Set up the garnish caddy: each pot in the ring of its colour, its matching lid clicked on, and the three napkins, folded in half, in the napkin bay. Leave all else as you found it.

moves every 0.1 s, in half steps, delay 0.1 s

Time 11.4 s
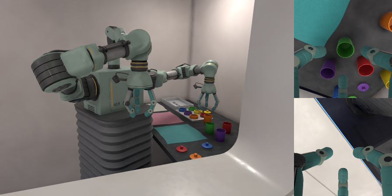C514 R492557425500600500574500567039t500472646i524514646m476514646e435517389 L593589548499600500521500598066t500542646i535480646m465480646e564542612

L528578484
L519582489
L511584494
L504576497
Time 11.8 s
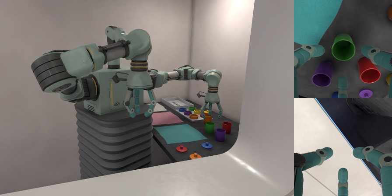C514 R492557425500600500574500567039t500472646i524514646m476514646e435517389 L598603546500600500521500598071t500543646i538478646m462478646e567544609

L500566498
L498550498
L496536501
L496520501
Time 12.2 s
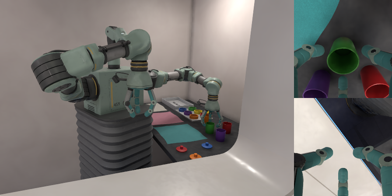C514 R492557425500600500574500567039t500472646i524514646m476514646e435517389 L599614545500600500521500598071t500543646i538478646m462478646e568545608

hold
hold
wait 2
Lt500496500i496502500m504502500
hold
